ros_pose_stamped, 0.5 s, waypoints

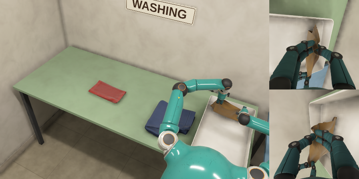R 642 -109 141, 85 2 -52, -52 -1 -85, 0, tips 0 -3 145, 12 10 146, -12 11 146. L 663 49 152, 38 0 -92, 92 1 38, 0, tips 0 8 145, 12 -6 145, -12 -5 147. Base. Camera -712 51 1297, 68 33 -66, 47 -88 3
right_pose: {position: {x: 0.6423, y: -0.1092, z: 0.1407}, orientation: {x: -0.623, y: 0.609, z: -0.341, w: 0.352}}
right_gripper: {position: 0.0000}
right_thumb: {thumb_x: 0.0000, thumb_y: -0.0031, thumb_z: 0.1452}
right_index: {index_x: 0.0115, index_y: 0.0102, index_z: 0.1462}
right_middle: {middle_x: -0.0115, middle_y: 0.0106, middle_z: 0.1462}
left_pose: {position: {x: 0.6634, y: 0.0494, z: 0.1521}, orientation: {x: 0.689, y: 0.698, z: 0.134, w: 0.140}}
left_gripper: {position: 0.0000}
left_thumb: {thumb_x: 0.0000, thumb_y: 0.0080, thumb_z: 0.1447}
left_index: {index_x: 0.0115, index_y: -0.0060, index_z: 0.1454}
left_middle: {middle_x: -0.0115, middle_y: -0.0048, middle_z: 0.1469}
base: {forward: 0.0000, left: 0.0000, turn_left: 0.000}

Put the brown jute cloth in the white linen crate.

right_pose: {position: {x: 0.5853, y: -0.1106, z: 0.0768}, orientation: {x: -0.665, y: 0.649, z: -0.257, w: 0.266}}
right_thumb: {thumb_x: 0.0000, thumb_y: 0.0131, thumb_z: 0.1359}
right_index: {index_x: 0.0115, index_y: -0.0024, index_z: 0.1408}
right_middle: {middle_x: -0.0115, middle_y: -0.0021, middle_z: 0.1408}
left_pose: {position: {x: 0.5943, y: 0.0483, z: 0.0827}, orientation: {x: 0.684, y: 0.693, z: 0.160, w: 0.164}}
left_thumb: {thumb_x: 0.0000, thumb_y: -0.0077, thumb_z: 0.1366}
left_index: {index_x: 0.0115, index_y: 0.0045, index_z: 0.1404}
left_middle: {middle_x: -0.0115, middle_y: 0.0096, middle_z: 0.1401}
base: {forward: 0.0000, left: -0.0001, turn_left: 0.000}
